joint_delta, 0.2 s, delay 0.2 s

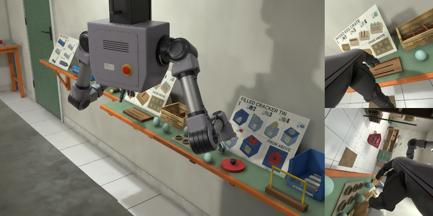R joints -30 28 120 89 -58 -153, 315 -182 135, 78 43 -45, -50 87 -4, 31, tips 15 15 124, 23 78 126, 5 44 75, -11 40 66, -27 38 60. L joints 1 25 108 21 -70 8, 486 385 179, 0 0 -100, -100 0 0, 96, tips 15 12 123, 26 -105 124, 5 -106 125, -16 -106 122, -40 -102 103. Torso joints 594. Base. Camera -1226 -901 956, 80 48 -37, 52 -85 0

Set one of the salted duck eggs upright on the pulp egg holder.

R502497500498498501501t500500500i500500500m500500500r500500500l500500500 L502501498501500499500 B469437512
